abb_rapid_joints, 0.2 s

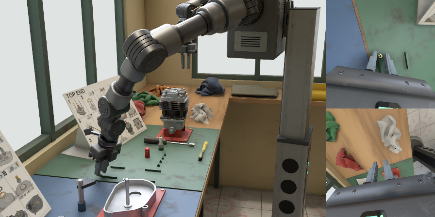R joints 102 41 -118 109 -69 3 62, 491 -309 1083, 0 0 -100, -100 -7 0, 18. L joints 63 57 -118 77 -17 -6 -84, 497 498 831, 34 -8 -94, -23 -97 0, 21. Torso joints 916. Base. Camera -261 1545 1435, 41 -87 -28, -90 -43 -1
T_ROB_R: MoveAbsJ [102.5,41.4,-117.9,108.9,-68.8,2.8,61.7], vmax, fine, tool0;
T_ROB_R: g_MoveTo 17.6;
T_ROB_L: MoveAbsJ [63.0,57.4,-118.1,77.0,-17.2,-6.5,-83.8], vmax, fine, tool0;
T_ROB_L: g_MoveTo 21.2;
Set_torso [915.7];
Set_base [0.0,0.0,0.0];

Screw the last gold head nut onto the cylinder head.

T_ROB_L: MoveAbsJ [62.2,56.4,-117.9,75.6,-16.7,-6.2,-83.5], vmax, fine, tool0;
